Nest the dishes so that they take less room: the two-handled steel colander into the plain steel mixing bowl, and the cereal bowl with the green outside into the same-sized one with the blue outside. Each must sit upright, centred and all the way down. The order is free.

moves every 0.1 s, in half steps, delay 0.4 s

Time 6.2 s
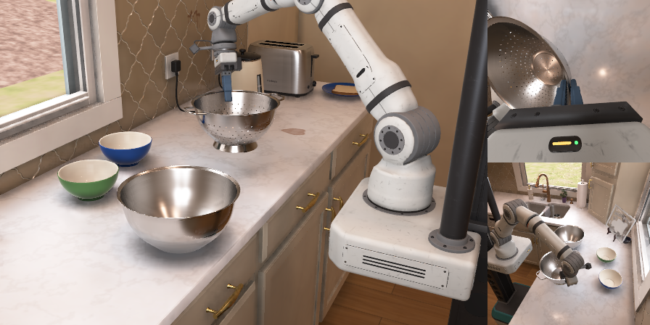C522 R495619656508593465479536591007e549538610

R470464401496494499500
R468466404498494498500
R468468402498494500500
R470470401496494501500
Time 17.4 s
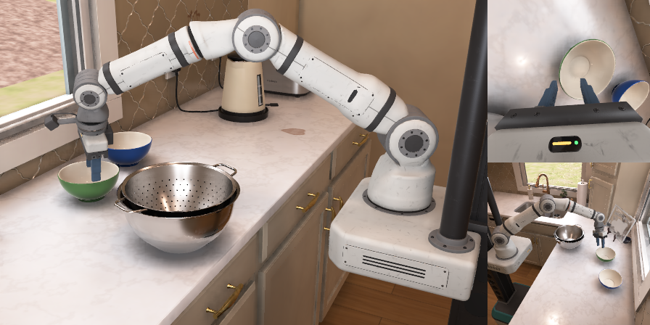C522 R417640574488595528461469587045e512555558

R511492476
R506500483
R503502493500498500500
R502500498
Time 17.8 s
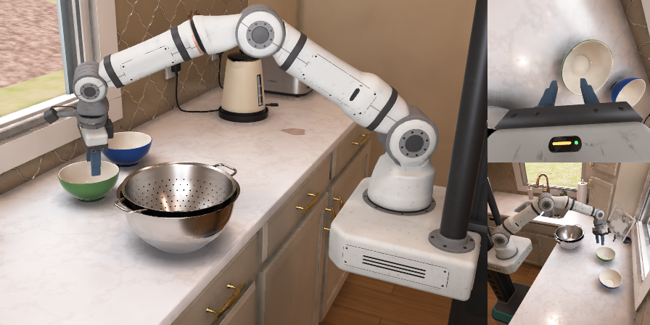C522 R418635571487595528461469587045e513553557

hold
hold
R497526507
R494552515
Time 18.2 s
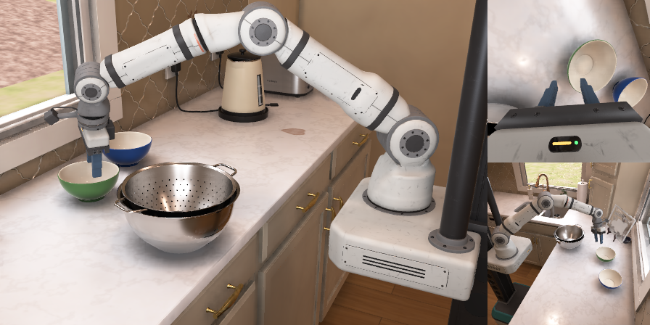C522 R419635568487595528460469586045e515551555

R493564519
R494554515
R497536508
R499518504
R498506502
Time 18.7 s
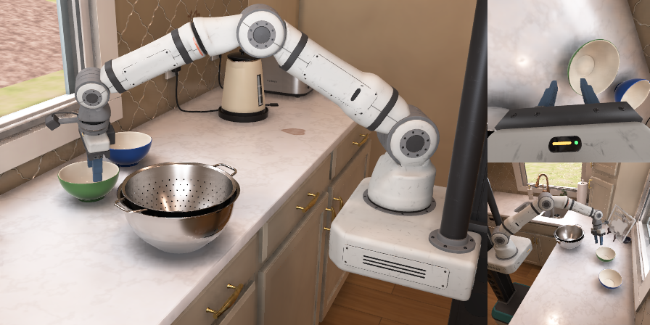C522 R419640569487595528460469586045e513553555

R500502502
hold
hold
R500498500500500500460
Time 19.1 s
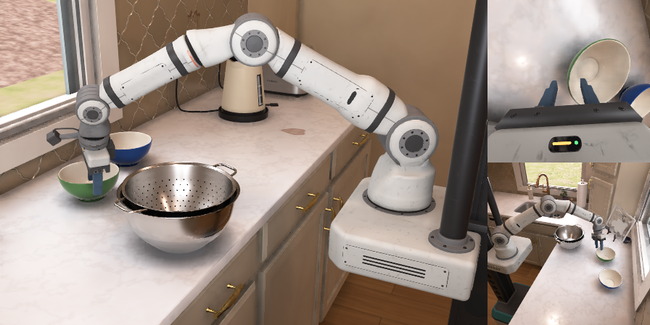C522 R417648572487595528460469586045e511557557

R500498500500500500460
R500498500500500500460
R502500500500500500465
hold
hold
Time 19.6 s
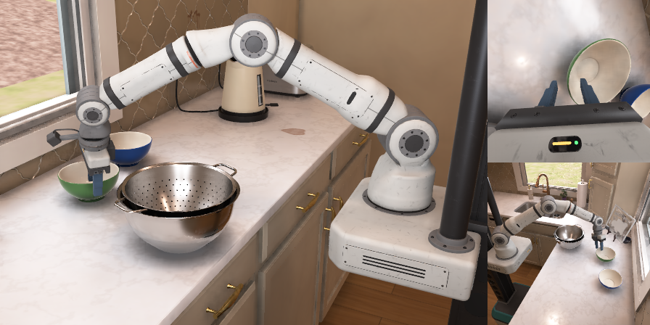C522 R417649572487595528460469586044e510558557

hold
hold
R500496498
R500484498
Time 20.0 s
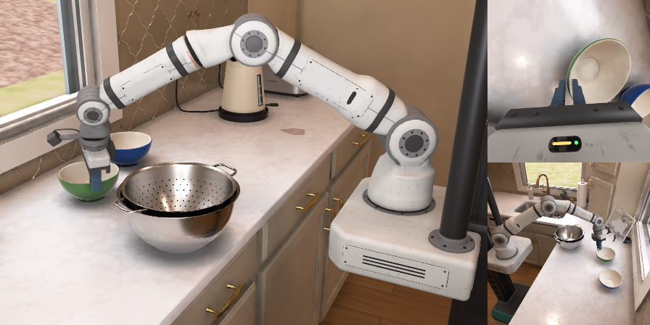C522 R417649572487595528460469586008e511558557

R500468500
R500454502
R500452500
R500468500
R500486500502500502500
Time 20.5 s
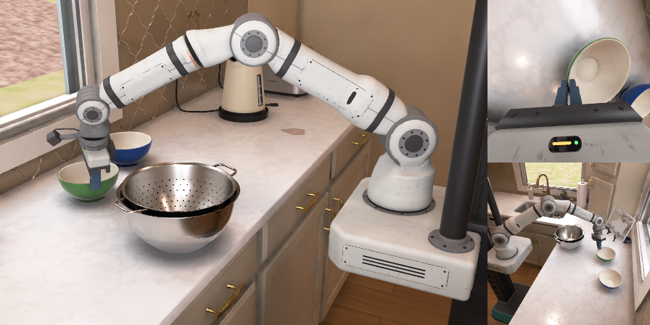C522 R417648572488595528460470587004e511557557

hold
hold
R501472510502502502500
R504448526
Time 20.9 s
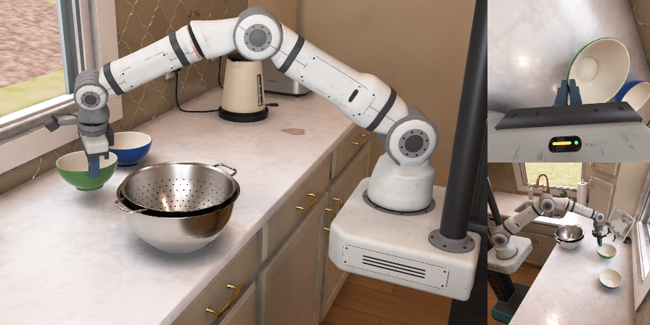C522 R417640572487595527460470587004e513554557

R507438549502504502500
R512446571502508502500
R514458585502510500500
R515466591502508500500
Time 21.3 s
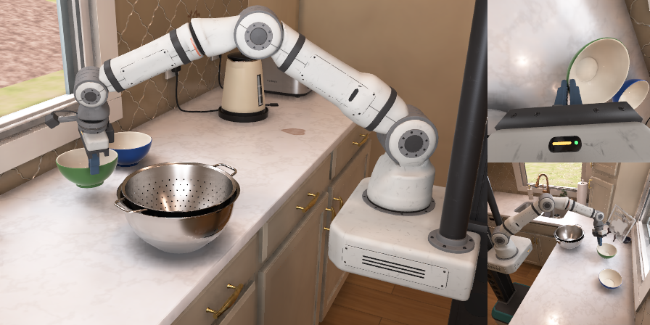C522 R417637573487595528461469587004e513554557

R516472595502508502500
R516478595502510502500
R516486597502510502500
R516490597502508502500
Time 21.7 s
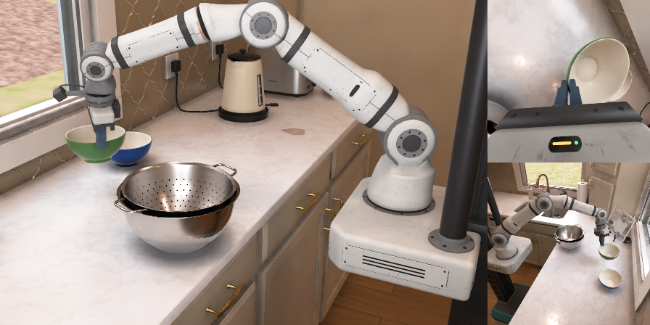C522 R420627588489595529465469589004e516549563

R517496592502508500500
R516498585502508500500
R513506573
R511510559502504502500
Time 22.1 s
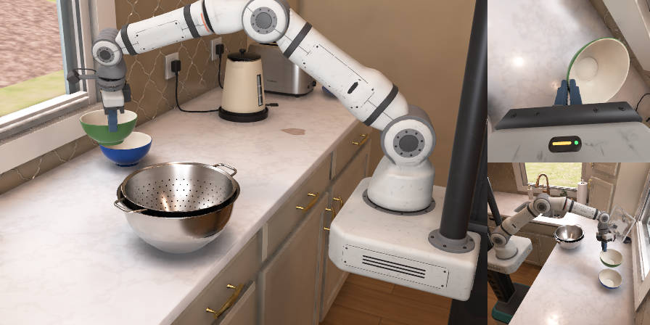C522 R423623608490595530471469591004e518548572

R507510537
R504508514
R502502502
hold
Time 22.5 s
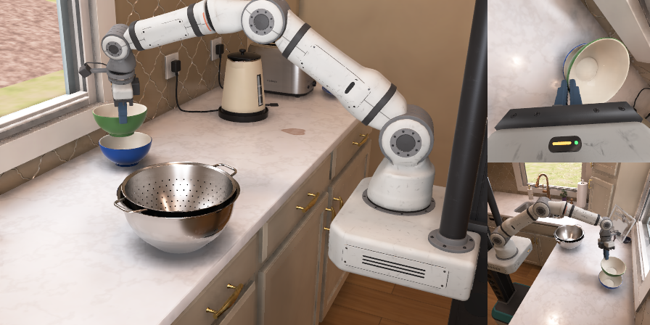C522 R426624625492595530475469592004e518550581

hold
hold
R500518498502500500500
R502538498
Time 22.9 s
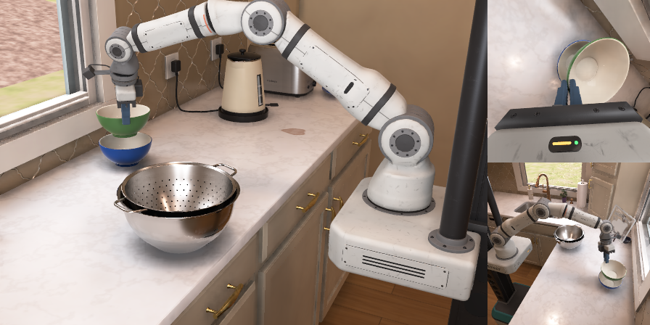C522 R427626628492595530476469592004e518551583

R502550498504500499500
R500546498
R500540498
R502534500
R502522500
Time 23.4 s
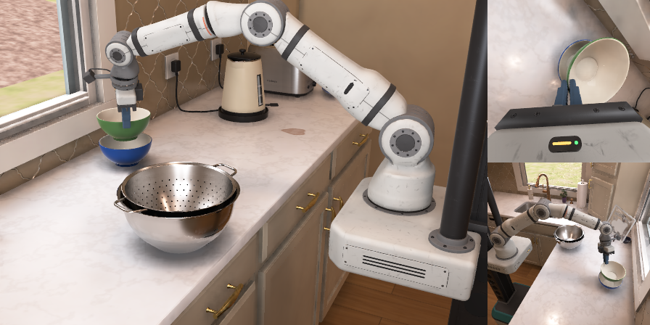C522 R427630628492595530476469592004e518553583

R502512500
hold
hold
hold
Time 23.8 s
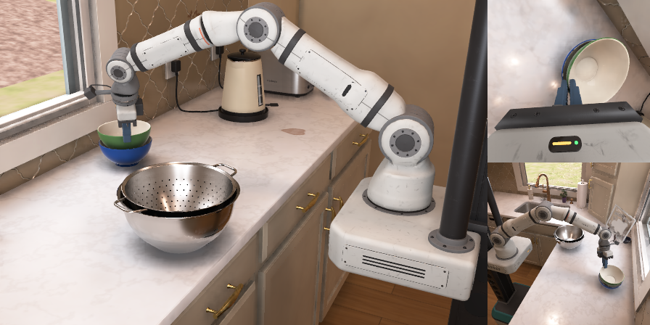C522 R427640628492595531476468592004e516555583

R500498500500500500536
hold
hold
R502500500
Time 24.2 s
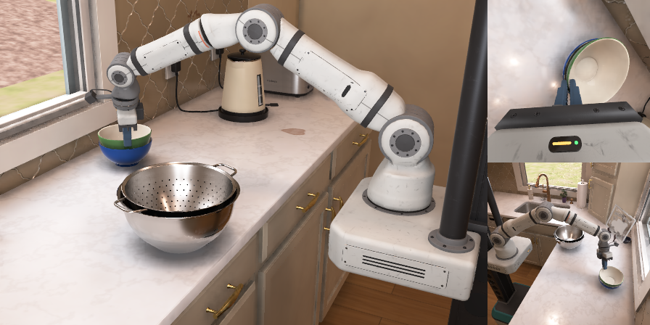C522 R427642628492595531476468592004e515556583

hold
hold
R502496500
R503480493
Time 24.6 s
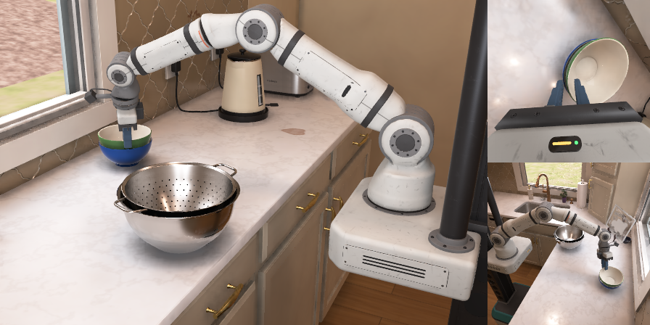C522 R427641628492595531476468592026e515556584

R504460487
R508440483
R509428480
R511422480
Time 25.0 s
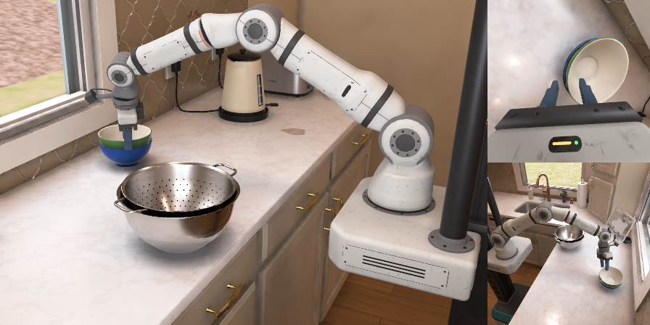C522 R427641628492595531476468592040e515556583

R516422482
R516430486
R514438488
R513448490
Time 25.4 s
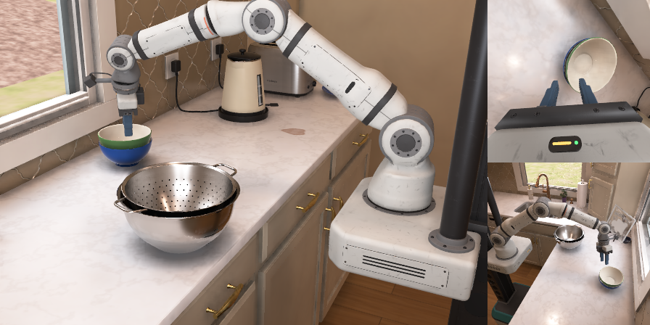C522 R429628624492595531476468592040e519550581

R511458494
R508476497
hold
R500500500
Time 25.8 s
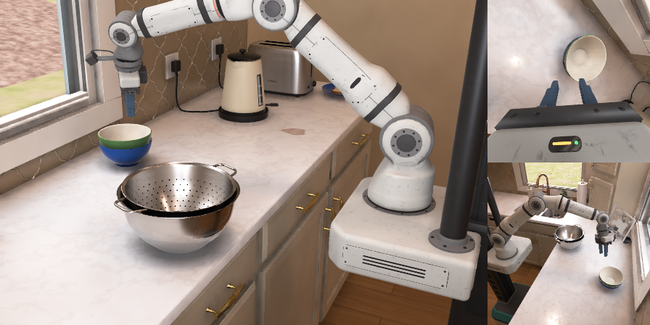C522 R432614621492595531476468592040e524543579

hold
hold
hold
hold
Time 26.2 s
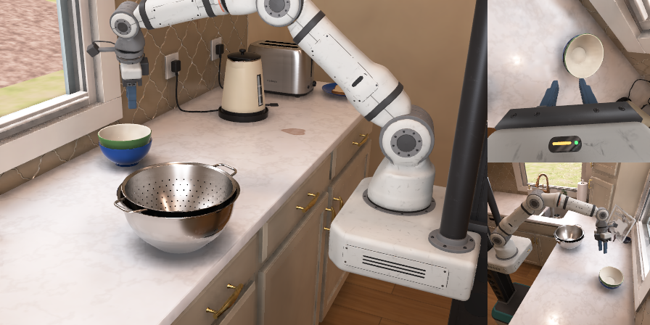C522 R433610621492595531476468592040e526541578

hold
hold
hold
hold
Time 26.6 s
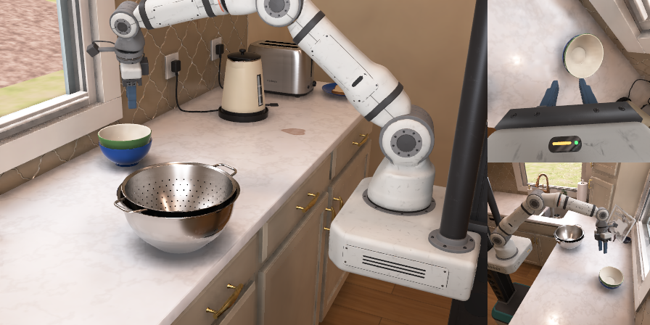C522 R433610621492595531476468592040e526541578

hold
hold
hold
hold
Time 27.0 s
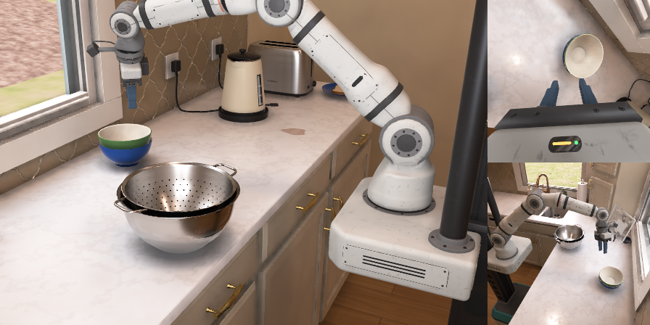C522 R433610621492595531476468592040e526541578

done
